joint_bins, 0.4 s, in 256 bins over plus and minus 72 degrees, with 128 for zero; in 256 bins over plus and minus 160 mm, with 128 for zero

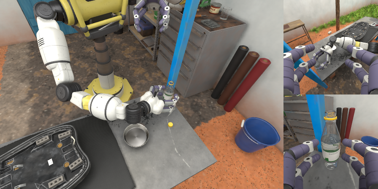R joints 48 17 -35 69 -77 75 -161, 820 8 92, -6 95 -31, 100 6 0, 79, tips 29 -52 235, 29 52 235, -29 52 235, -29 -52 235. L joints 83 42 -51 138 -113 71 -53, 583 29 477, 56 -68 -46, -80 -58 -12, 109, tips 29 67 234, 29 -68 234, -29 -68 234, -29 67 234. Torso joints 410. Camera 1187 -604 868, -47 47 -75, 67 74 4

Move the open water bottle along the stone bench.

128 128 128 128 128 128 128 101 128 128 128 128 128 128 128 128 128 128 128 128 128 128 128 128 128 128 128 139 128 128 128 128 128 128 128 128 128 128 128 128 128
